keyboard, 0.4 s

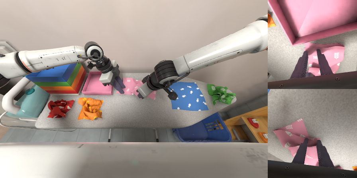R 48 444 275, -20 94 27, -77 2 -64, 28. L -69 444 310, 34 94 -5, 13 0 99, 29. Base. Head 0 55. Camera 1344, 0 82 57, 100 0 0

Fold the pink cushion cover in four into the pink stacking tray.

R> f1 w1 L> d1 f1 w3
